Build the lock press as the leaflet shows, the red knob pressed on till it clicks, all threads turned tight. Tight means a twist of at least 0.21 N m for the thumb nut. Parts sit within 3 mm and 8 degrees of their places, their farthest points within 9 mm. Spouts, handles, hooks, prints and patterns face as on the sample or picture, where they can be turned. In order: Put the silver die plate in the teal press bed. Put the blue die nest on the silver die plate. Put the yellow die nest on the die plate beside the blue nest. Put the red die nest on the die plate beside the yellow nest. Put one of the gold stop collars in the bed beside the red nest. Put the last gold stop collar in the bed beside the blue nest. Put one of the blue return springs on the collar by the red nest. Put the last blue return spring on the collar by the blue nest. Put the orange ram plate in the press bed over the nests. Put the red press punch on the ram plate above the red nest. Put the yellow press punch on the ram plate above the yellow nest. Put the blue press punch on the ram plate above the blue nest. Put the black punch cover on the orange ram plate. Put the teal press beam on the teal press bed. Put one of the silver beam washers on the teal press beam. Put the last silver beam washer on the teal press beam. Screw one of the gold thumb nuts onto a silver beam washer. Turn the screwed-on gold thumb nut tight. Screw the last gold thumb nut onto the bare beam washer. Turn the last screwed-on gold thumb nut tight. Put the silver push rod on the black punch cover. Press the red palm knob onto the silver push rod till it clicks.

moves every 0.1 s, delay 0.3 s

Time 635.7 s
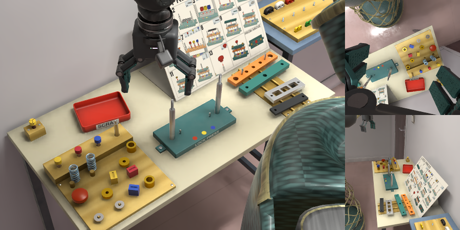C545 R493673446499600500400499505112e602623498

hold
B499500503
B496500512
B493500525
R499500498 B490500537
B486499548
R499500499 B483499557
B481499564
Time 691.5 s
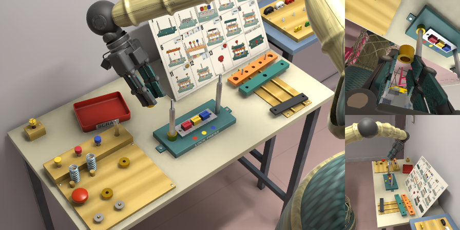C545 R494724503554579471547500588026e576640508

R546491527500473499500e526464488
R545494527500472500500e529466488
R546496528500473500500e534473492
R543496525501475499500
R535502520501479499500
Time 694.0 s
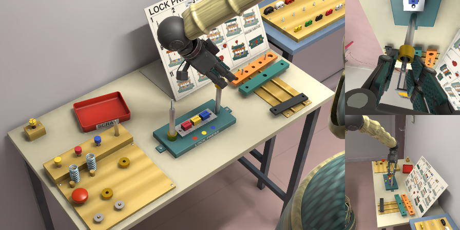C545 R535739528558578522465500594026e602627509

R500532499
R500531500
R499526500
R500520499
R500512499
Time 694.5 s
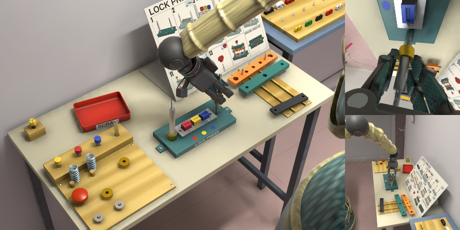C545 R535756528558578522465500594026e596636512

R500506500
R500503500
hold
hold
R500501499500500500510
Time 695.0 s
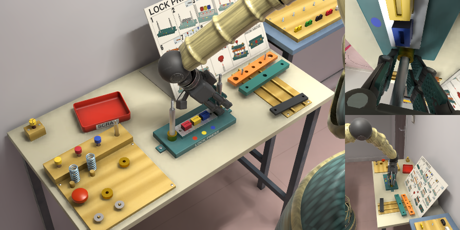C545 R535763528558578522465500594026e593640514

hold
hold
R500499500
R500495500
R500489500
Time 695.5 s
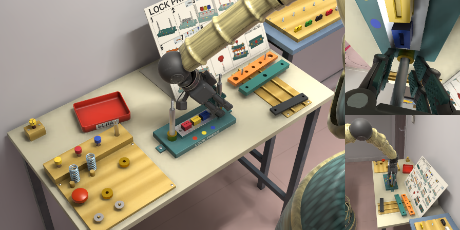C545 R535763528558578522465500594036e593640514

R500477500
R500462499
R500450499
R499446499
R496446498499500500503e517476489
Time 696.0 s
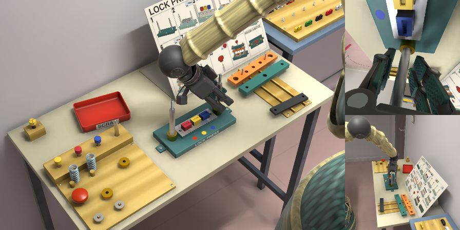C545 R535753528558578522465500594036e597634512

R491448494499500501500
R481457488499500504500
R467470480498500507500
R457484475497500508500
R453495473496500509500
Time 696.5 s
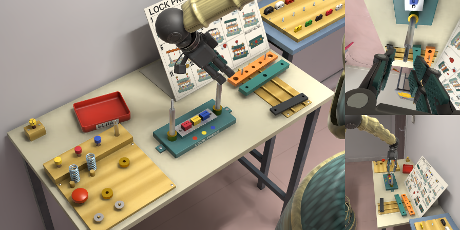C545 R531725525555581521464500593036e604621505

R452503471496499510500
R452507471496499510500
R452510471496499510500
R452514472496499511500
R453516472496499511500
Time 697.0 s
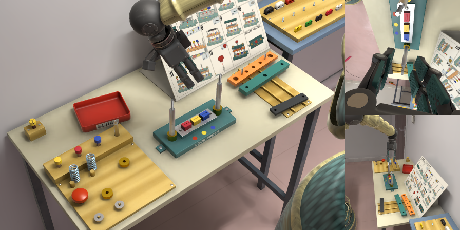C545 R506722510540590516463500593039e593621503

R454519472496500511500
R454520472496500511500
R455521473496499510500
R455522473496499510500
R454522473496499511500
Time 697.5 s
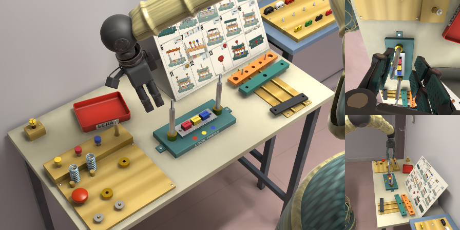C545 R481730494522597510462500593039e578628503

R455522473496499511500
R456521474496499510500
R464523478497500508500
R476526486498500506500
R488523492
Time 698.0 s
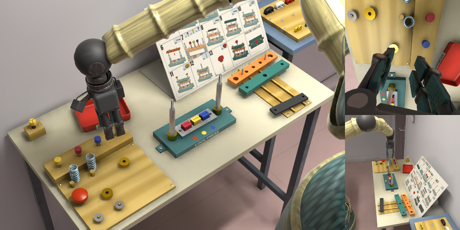C545 R454743478504600502460500592039e563639501

R496514498499500502500
R499507499
R500503500
hold
hold
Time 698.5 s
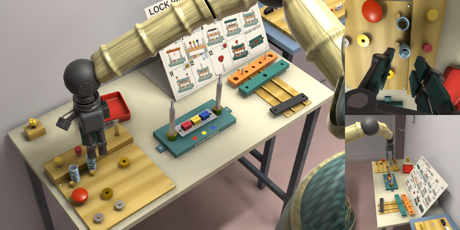C545 R450751476500600500460500592039e557645501

hold
R500505500
R500511500
R500515500
R500516500
R500515499
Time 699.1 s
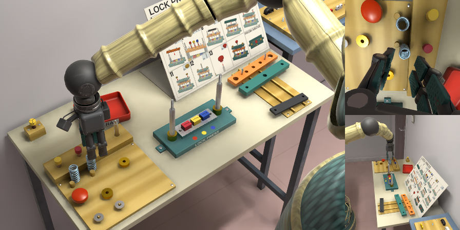C545 R450753476499600500460500592039e557646501

R500512500
R500507500
hold
hold
R500499500500500500480
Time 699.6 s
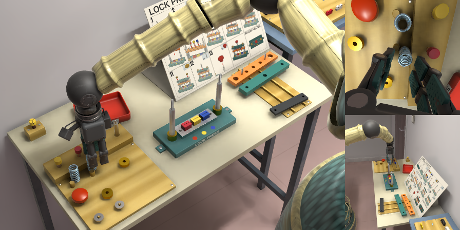C545 R449760476499600500460500592039e555650502

R500500500
hold
hold
R500499500
R500493500500500500496
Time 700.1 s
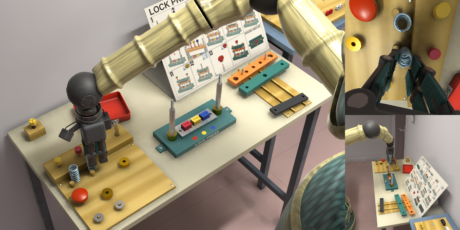C545 R449760476499600500460500592023e555650502

R500486500
R500478499
R502473500
R508467504
R517464508
R530467514
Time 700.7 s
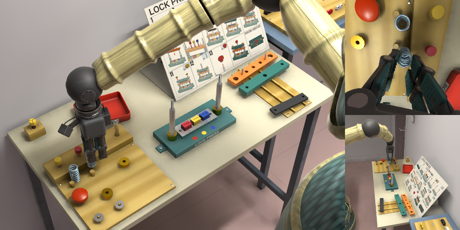C545 R450752476499600500460500592023e558646502

R540473519e543479511
R545476521
R546477522
R546477522
R546477522
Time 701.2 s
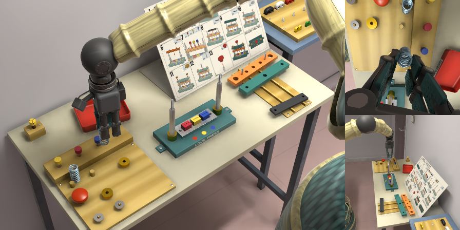C545 R464736483498600500460499592023e578634506

R546476522
R545477521
R541479519
R535483517
R524490513
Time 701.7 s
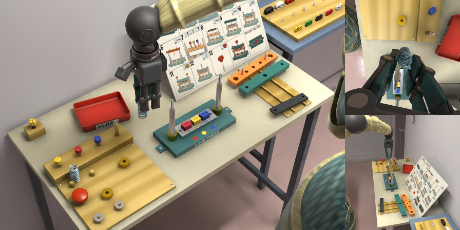C545 R489723495499600500460499592023e607629511

R515497507
R506501503
R502502501
R500502500
hold
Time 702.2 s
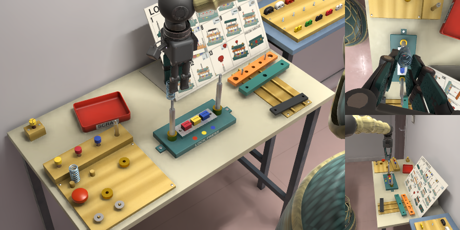C545 R504717502499600500460500592023e620628511

hold
hold
R499505500
R499511501
R500519500
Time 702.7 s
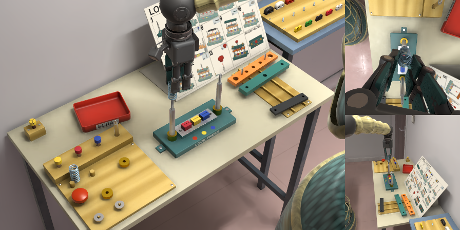C545 R504718502499600500460500592023e620628511

R500523500
R500519500
R500513500
R500513499
R500516499
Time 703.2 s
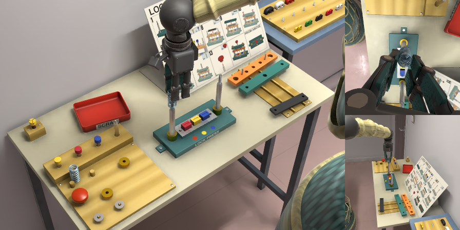C545 R504728503499600500460500592023e618632513

R500523499
R500529500
R500532500
R500532499
R499527499
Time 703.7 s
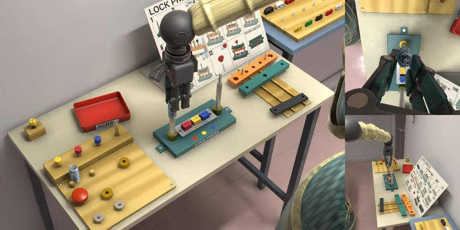C545 R504740502499600500461500592023e615636515

R500522500
R500513500
R500507500
hold
hold
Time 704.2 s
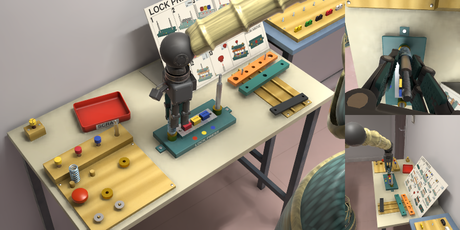C545 R504752502499600500461500592023e611642517

R500500500500500500510
hold
hold
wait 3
R500499499
R500493499
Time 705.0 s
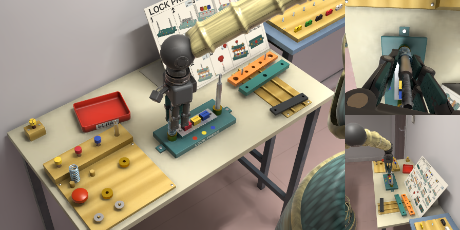C545 R504753502499600500460500592031e611642518

R500484499
R498470499
R495460497500500500505
R484462491
R473473484
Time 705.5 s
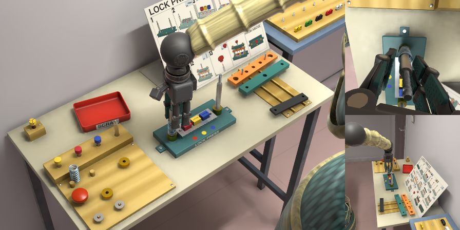C545 R504748502499600500460500592033e613639516

R462491479
R455504476
R454512474
R453513473
R453514473
